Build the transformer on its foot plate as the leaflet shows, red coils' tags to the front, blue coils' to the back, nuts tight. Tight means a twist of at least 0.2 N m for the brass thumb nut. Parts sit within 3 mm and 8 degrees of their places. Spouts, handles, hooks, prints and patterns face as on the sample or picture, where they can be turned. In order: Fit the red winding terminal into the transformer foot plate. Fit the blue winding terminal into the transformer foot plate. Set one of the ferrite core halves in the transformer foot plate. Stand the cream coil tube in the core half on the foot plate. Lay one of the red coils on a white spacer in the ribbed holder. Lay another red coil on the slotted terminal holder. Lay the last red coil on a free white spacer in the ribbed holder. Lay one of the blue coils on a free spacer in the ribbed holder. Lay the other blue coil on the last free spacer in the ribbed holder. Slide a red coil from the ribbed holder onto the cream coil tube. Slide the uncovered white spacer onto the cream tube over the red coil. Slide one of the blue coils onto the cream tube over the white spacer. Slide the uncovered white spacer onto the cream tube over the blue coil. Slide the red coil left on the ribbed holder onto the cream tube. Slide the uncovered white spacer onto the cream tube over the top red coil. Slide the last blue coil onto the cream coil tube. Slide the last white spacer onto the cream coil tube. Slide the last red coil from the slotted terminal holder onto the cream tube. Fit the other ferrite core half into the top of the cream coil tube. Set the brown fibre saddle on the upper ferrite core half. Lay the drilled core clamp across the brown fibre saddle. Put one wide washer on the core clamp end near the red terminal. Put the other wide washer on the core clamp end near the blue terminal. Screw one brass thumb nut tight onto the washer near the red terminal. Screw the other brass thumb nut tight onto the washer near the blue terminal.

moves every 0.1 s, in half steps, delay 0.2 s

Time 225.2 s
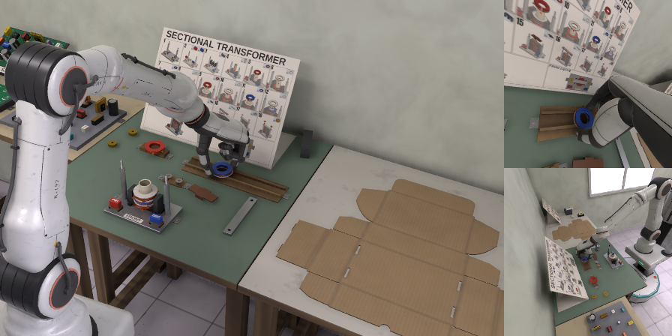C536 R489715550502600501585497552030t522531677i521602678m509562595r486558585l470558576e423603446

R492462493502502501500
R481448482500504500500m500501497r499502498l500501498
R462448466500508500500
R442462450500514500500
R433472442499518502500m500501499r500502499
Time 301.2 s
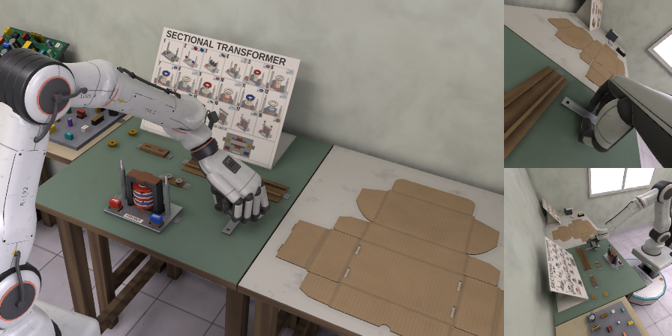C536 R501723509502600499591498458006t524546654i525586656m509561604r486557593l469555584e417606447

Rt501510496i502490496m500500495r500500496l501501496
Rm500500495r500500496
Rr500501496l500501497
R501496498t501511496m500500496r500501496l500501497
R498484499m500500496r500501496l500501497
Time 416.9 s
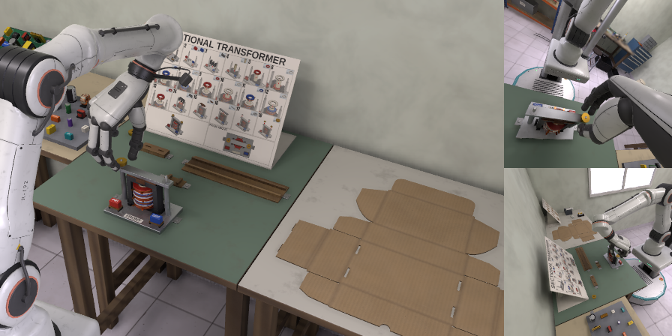C536 R431690520500600501436501423032t521540677i533593678m509593678r486557594l470555584e411608454

R498500499499430497500
R498502499499448497500
R501504498498468499500
R501504498498484499500
hold
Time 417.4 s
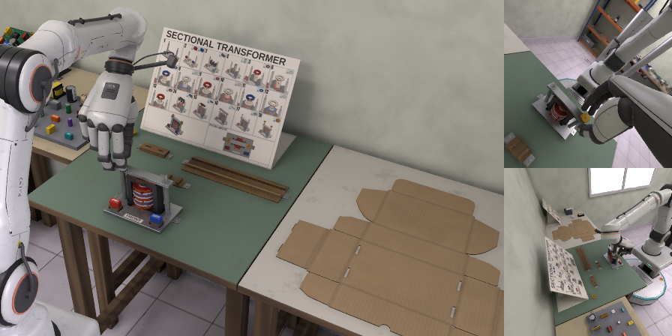C536 R431691520500600500486500401032t521540677i533593678m509593678r486557594l470555584e405608455

hold
Rt500504500i500497500m500496500
Rt500506500i500495500m500494500
Rt500506500i500495500
Rt500506500i500495500m500494500
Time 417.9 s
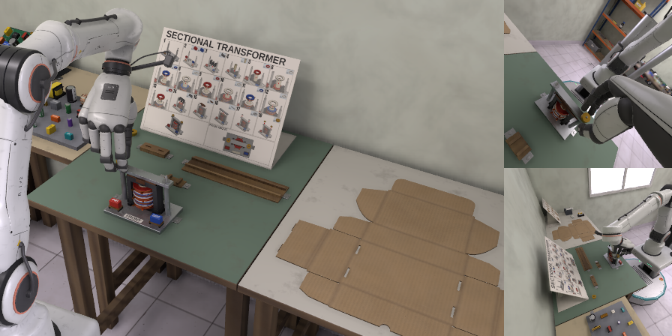C536 R431691520500600500488500401026t521543677i534590678m509590678r486557594l470555584e405608455

Rt500505500i500499500m500494500
Rt501509498i499495499m500495498r500500499
Rt502525491i498487496m499489494r500500496l500501497
Rt504540483i497480493m499482490l501500496
R501500498502504501500t505542480i497478491m499480489r500500496l501501496
R503498497502518501500t504543481i496475491m499479490r500500496l501501496
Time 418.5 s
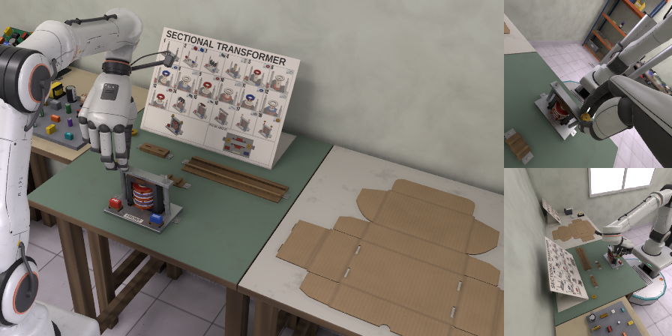C536 R431691520500600500488500401017t522548677i533588679m508586678r486557592l470556583e405608456

R503498497500530500500t503542481r500500496
R504498495500536500500m499481492r500501496l500501497
R504496495502538501500i497478491r500501496l500501497
R501496496502538501500
R501498496502538501500t508542481i497481492m500481491r499501496l500501497
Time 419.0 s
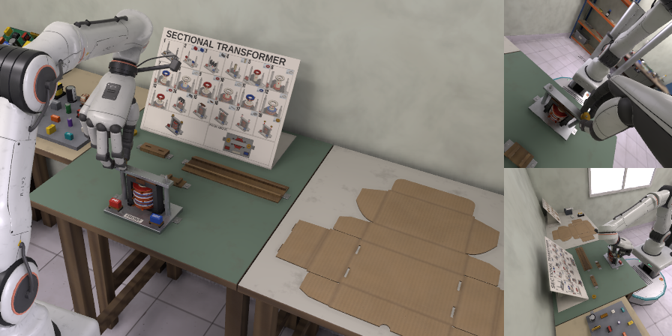C536 R431691520500600499465499406013t519550676i533584678m508583677r486557586l470557577e408609457

R501498496503538499500
R501498498501538498500t511538484i496485494m500482492r499501497l500501497
R501498498500538500500t513541481i496483493m499479490r500502498l500501498
R501498498502538501500t515541481
R499498497503538499500r500502499
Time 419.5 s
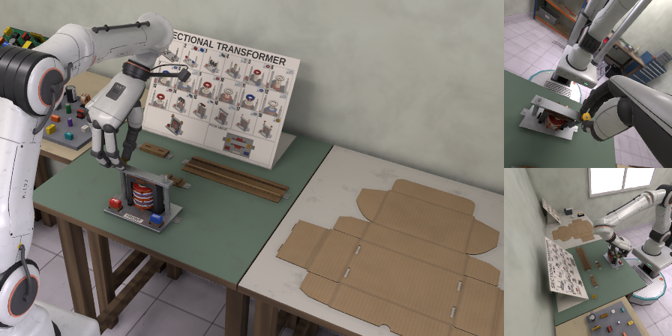C536 R431691520500600499434500424012t514551675i534582677m509586677r486559581l469559573e411609455

R498498499503536499500t519541482m499477490
R498496499502524501500
Rt522541482m499478491
Rt524541481m498476489
hold
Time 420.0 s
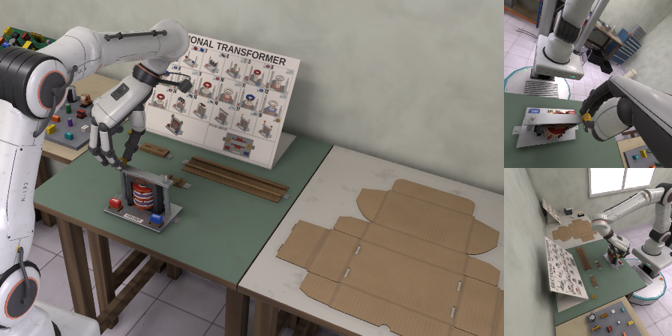C536 R432691519500600499417499444011t510551675i535580676m510587677r486561580l469560572e413608452

Rt518530489i496489496m498483493
Rt505509498i499497499m500495498
Rt500499500i500501500m501500500
Rt500499500i500501500m501501500
R499498502t501498500i500501500m500502500
R500498500t501498500i500501500m500502500
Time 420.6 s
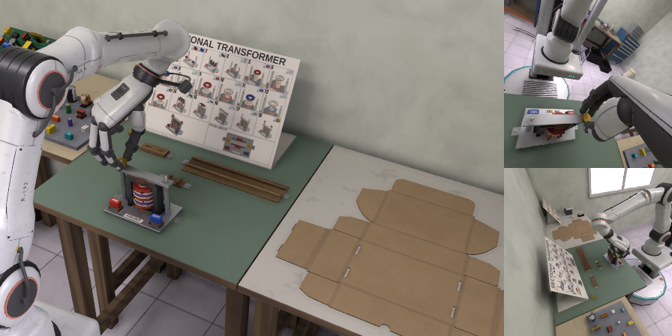C536 R431691520500600500417500445015t509549675i535583677m510589678r486561580l469560572e412608452

Rt503492500i500506499m500506499r500499502l500499502
Rt507491501i500510500m500508500r500499505l501498505
Rt508492501i498511500m499505500r500498505l502496506
Rt507496501i498505501m499501501r500498509l500499505
Rt504499501m499497501l500500505
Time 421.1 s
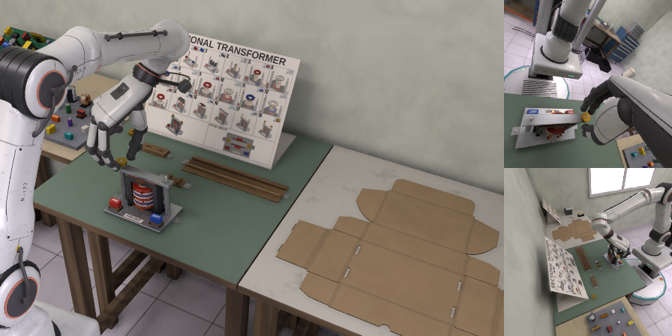C536 R431691520500600500416500445033t516540676i535593677m510597677r486559584l469557577e412608451

Rt503500500m500497500r500500505l500500504
Rr500500503
Rt501500500r500500503l501500502
Rl501500502
R501494498
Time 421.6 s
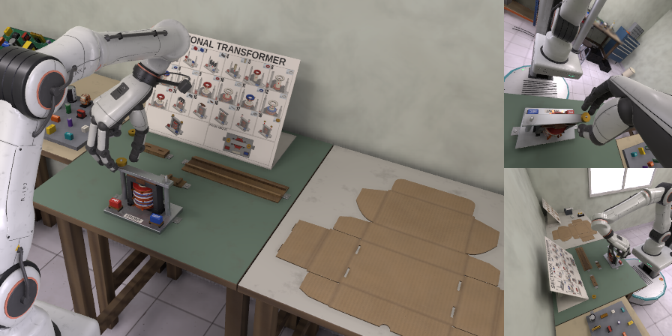C536 R431691520500600500416500445033t521539676i534594678m509593678r486558592l469556582e412608451

R498478499500496500500l500499501
R496464500500492500500l500499501
R491466507501482498500
R487476512500470500500t500499500i500501500m500502500
R484488513500464500500
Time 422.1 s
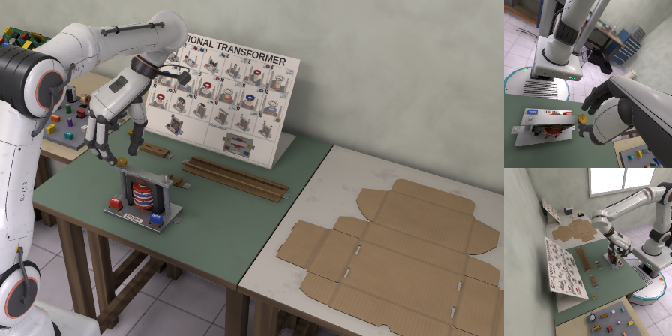C536 R430685521500600501421501439034t521539676i534594678m509593678r486558594l469555584e411607452

R483496515498464499500
R483502515498464499500
R483504515500462500500
R482504512500462500500
R482504512501464498500
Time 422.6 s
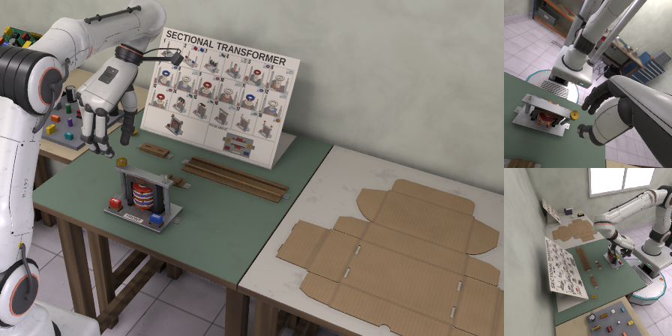C536 R426684525500600501447500415036t521538676i534595678m509595678r486558594l469555584e409610458

R484506513501464498500
R484506513500464500500
R483504515500464500500
R485504516500464500500
R485506516501464498500
